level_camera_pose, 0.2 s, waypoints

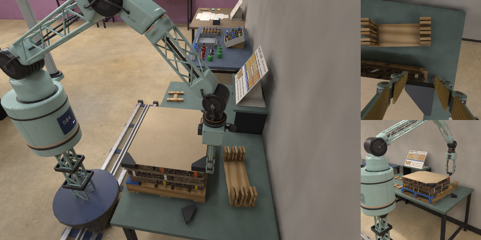R 117 765 644, 0 100 0, -18 0 -98, 71. Base. Camera 1055, -2 63 78, 100 3 0
R529691411500600500482500402071 B500500500

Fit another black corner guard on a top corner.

R529693411500600500482500402062
